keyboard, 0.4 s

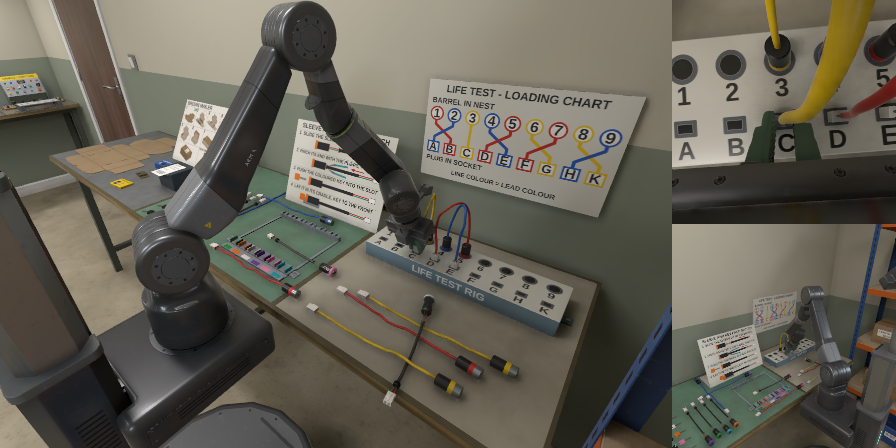R 205 538 791, 32 88 36, 76 -1 -65, 16. Base. Camera 605, -1 51 86, 100 2 0

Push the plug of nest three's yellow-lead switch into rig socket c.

> f6 x16
